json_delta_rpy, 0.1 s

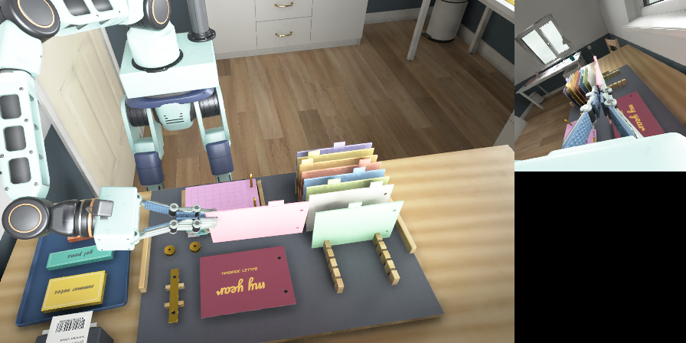R 621 101 224, 0 96 -27, 98 -5 -19, 3. Base. Camera 1020 153 745, -69 8 -72, 16 99 -5

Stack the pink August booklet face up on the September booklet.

{"arm": {"position": {"x": -12.3, "y": -5.8, "z": -5.6}, "rotation": {"roll": -0.3, "pitch": 6.7, "yaw": -0.3}, "grip": 0.00}}
